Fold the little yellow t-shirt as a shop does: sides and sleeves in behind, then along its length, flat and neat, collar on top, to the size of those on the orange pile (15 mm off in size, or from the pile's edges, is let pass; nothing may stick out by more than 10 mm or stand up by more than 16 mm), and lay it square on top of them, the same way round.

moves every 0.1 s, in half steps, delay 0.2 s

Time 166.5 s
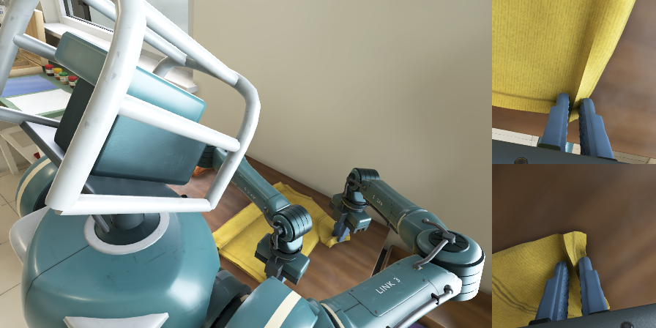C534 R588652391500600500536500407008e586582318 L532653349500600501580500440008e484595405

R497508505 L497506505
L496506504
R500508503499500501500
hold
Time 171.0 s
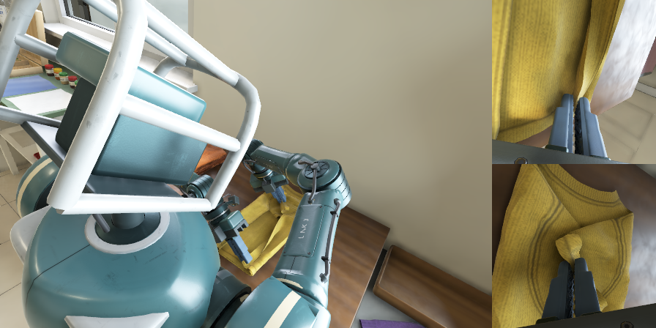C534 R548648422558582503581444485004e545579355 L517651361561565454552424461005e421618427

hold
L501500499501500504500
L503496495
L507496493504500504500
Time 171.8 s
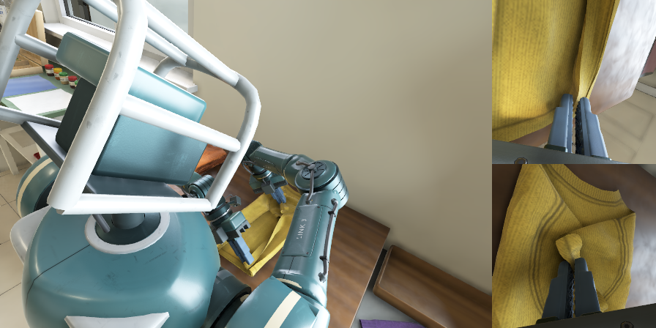C534 R548648422558581503581443485009e545579355 L518650360559567456554426460014e425617428

R500496500501500504500 L501496501504500504500
R493498501502500509500 L494496505504500504500
R484500503501500513500 L484496509505500506500
R477502504502500517500 L481498514508500512500
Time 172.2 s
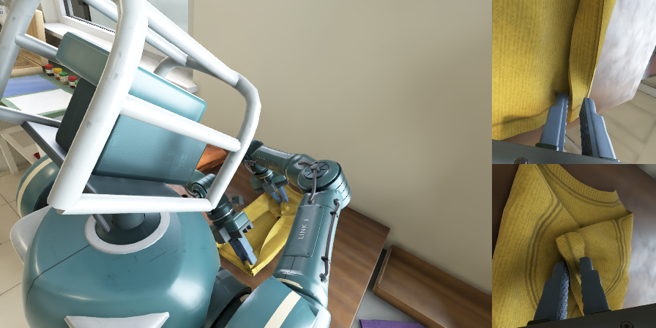C534 R549647422556582503582445484014e546578354 L518649359557570457556429458015e427616428

R474502504503500521500 L479500516510500515500
R474502504506500524500 L479502516512500516500
R471502504504500526500 L476504516513500518500
R471502504503500524500 L476504516516500521500
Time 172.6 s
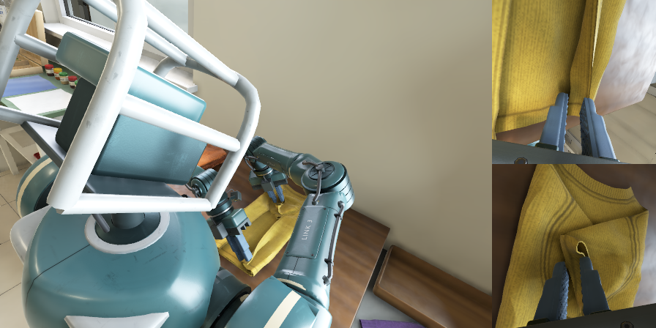C534 R544647422545589505588456483014e549578353 L514649362551577462562436454015e428611429

R473502506504500523500 L476502516517500522500
R473500506504500523500 L479498516517500525500
R474496504504500523500 L479492516517500525500
R480484505504500523500 L482482516517500525500e538452501
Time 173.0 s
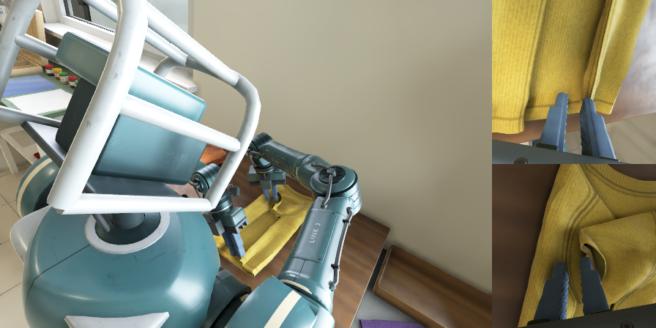C534 R538648424529595509595473482014e552580352 L509650366539588471570452448015e432606430

R486472502505502520504 L485472516520500525503
R493456501503512519500 L488456519523500525500
R500444500503522519507 L489444523526500523504
R513430499503528516500 L490430533527498519500
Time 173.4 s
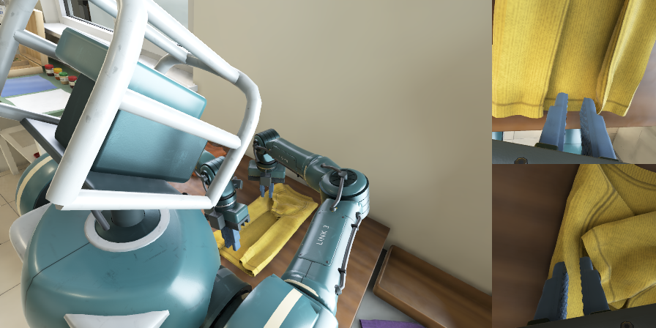C534 R535644424514598512597488480018e556578350 L506645369522596484577473442018e441595430

R520428495504528513500 L491428538527498516500
R514452498502518509500 L494450527516500509500
R506482500 L498482510505500503500
hold
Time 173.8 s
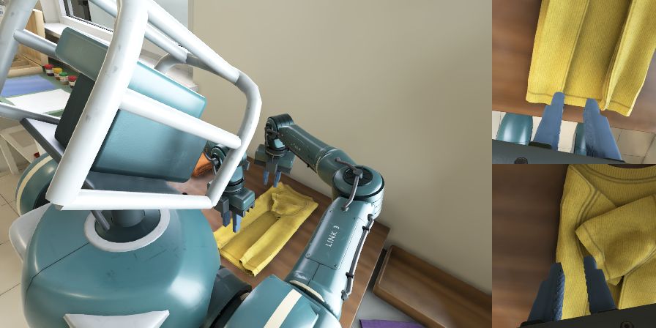C534 R537630424506599513593500462022e559573346 L504631377509600503580494440022e446582428

hold
hold
hold
hold
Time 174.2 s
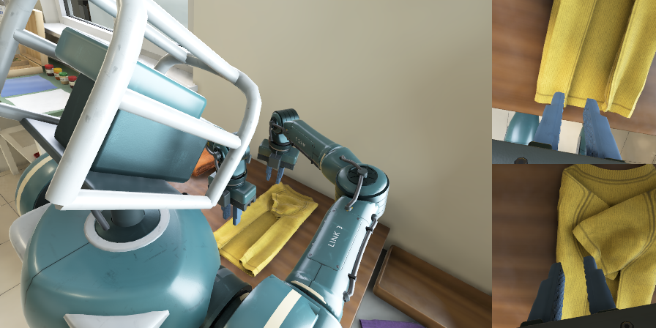C534 R537629424505599512592500461022e559573346 L504631377509600504580495440022e446582428

L501502499
hold
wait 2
R512500489500518497500 L497498511499484499500
R525498480500534497500 L494496524499468499500
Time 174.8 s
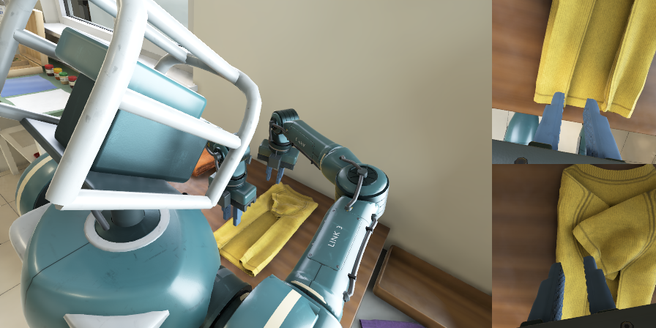C534 R537629424505599512592500462022e559573346 L504631377509600504580495440022e447582428

R534496475501546501500 L494494532496458498500
R535496474503548506503 L495494534496454498503
R537496472501552507500 L495494537495450497500
R537496472502556509500 L496494538495446497500
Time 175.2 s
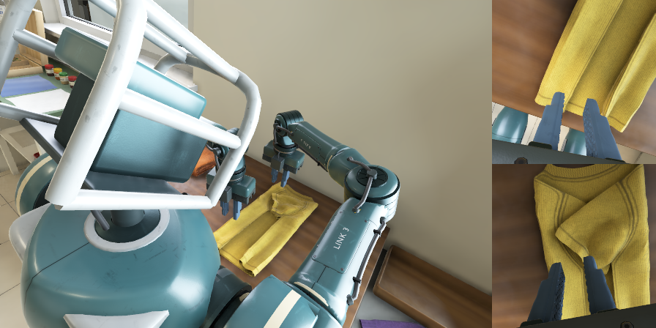C534 R543628419508599512577501436025e564571342 L503630383509600504593493464025e442582429

R540496473502562509500e526488469 L498494542493442498500e469492501
R540498473502566509500e523486469 L499494544494438500500
R540496473502568509500 L502492547493434498500
R541496474502572509504 L504492550493432498504
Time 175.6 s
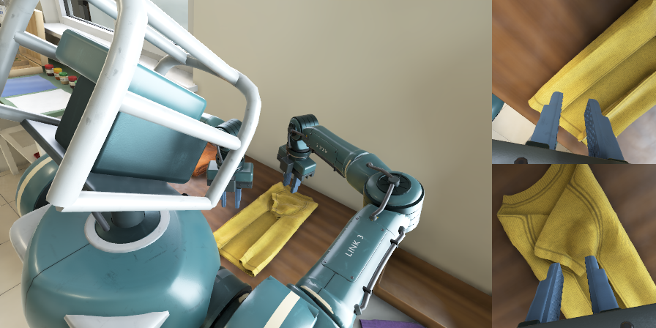C534 R551628413507599510543507410025e569569336 L503629391509600503599491505025e435581430

R541498477502576509500 L507496553493428498500
R541498480504580510505 L508496554493426498500
R539498481504582510500 L511496554493422498500
R536498484502584511500 L514496555492420500503
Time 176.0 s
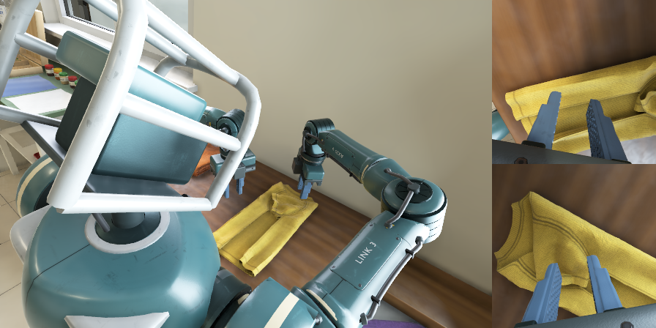C534 R560627408505599510490510401030e574568330 L504628402509600502584492554029e431582430

R533500486501586510500e505488485 L517498555492418500500
R533500489501590510504 L520500555493416498500
R532502493501592510500 L524500554493414498500
R531504496501592510500 L527500554492412500504e514494498
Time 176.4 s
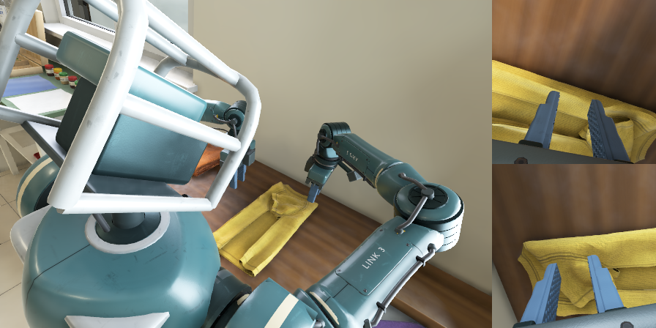C534 R567627405504600509433509426034e576566326 L507627414508600501539496592032e431582430

R528506499501592510500 L528504553492412500500e521492497
R523504501501594510500 L530504551494412500500
R520506504500594508500 L533506549493412501500
R517508507500594508500 L534508547492410500500
